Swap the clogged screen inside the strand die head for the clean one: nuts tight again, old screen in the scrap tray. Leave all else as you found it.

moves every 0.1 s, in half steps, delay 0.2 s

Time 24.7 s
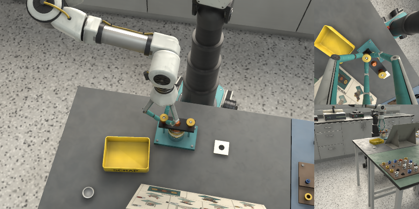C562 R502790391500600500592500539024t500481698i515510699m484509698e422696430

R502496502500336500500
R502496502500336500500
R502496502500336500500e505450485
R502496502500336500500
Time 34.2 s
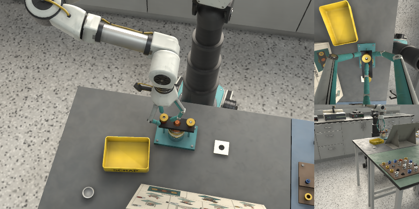C562 R502790391500600500582500557040t500473699i522513699m477513700e422696430

R502498500500666500500i496497499m504498499
R502498500500658500500t500507498i490494497m511494497
R502500502500618500500t500503500i497498500m503498500
R502500502500574500500t500507501i498499501m502499501
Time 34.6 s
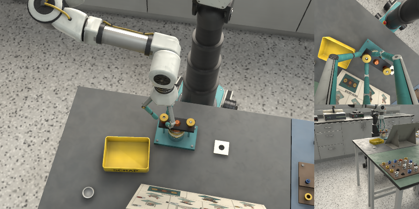C562 R502790391500600500596500472031t500476699i518511698m482511698e422702433

R502500502500538500500t500500501i497499500m503498500
R504498501500510500500t500507497i487493495m513492495
R504498501500462500500t500513494i479488491m521487491
R502498500500410500500t500515494i478488491m522486490e495470491
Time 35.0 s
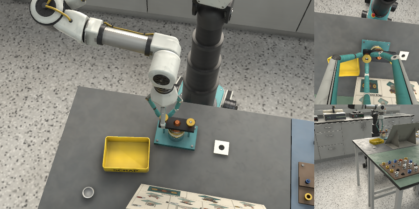C562 R502790391500600500582500443027t500480699i517509699m483511699e422705434

R502496500500372500500t500514495m522488491
R502496500498352500500i480489492
R502496500498346500500t500513496i480488492
R502496500498342500500e501454484
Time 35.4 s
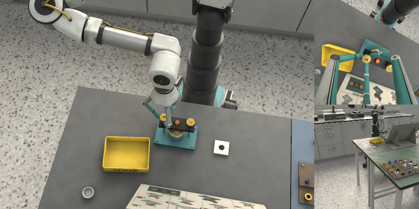C562 R502790391500600500600500495024t500481697i515509698m484510698e422701432

R502496500500342502500
R504496501500342502500
R504496501500342500500
R504496501500342500500
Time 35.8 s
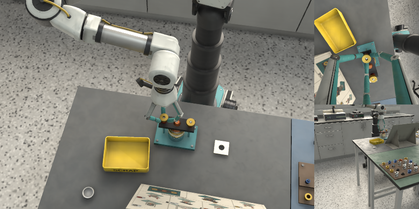C562 R502790391500600500570500572024t500481697i516508698m484510698e423694429

R504496501500340500500e503450484
R504496503500340500500
R504496503500342500500
R504496503500342500500
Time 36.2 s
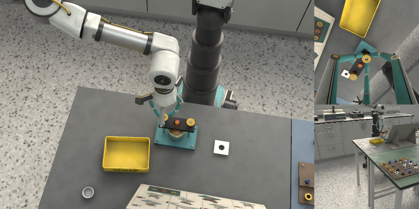C562 R502790391500600500491500600024t500481698i516508698m484510698e424687426

R504496503500342500500
R502496502500350500500
R502496502500390500500
R502494502500436500500
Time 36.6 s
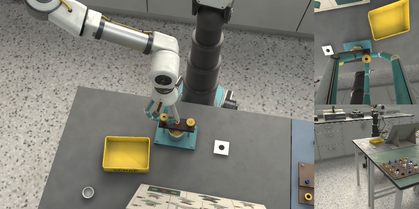C562 R502790391500600500419500559024t500481697i516508698m484510698e425681423

R504492503500472500500
Ri478490492
hold
hold
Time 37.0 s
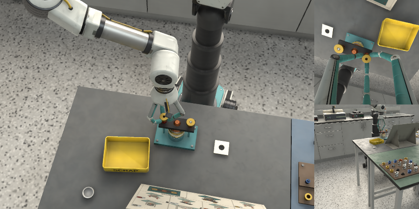C562 R502789391500600500406500535024t500481697i516508698m484510698e426678423

hold
R502480502
R500464502500504500500
R483450505500522500500e475466526
R462448510500546500500e462468546
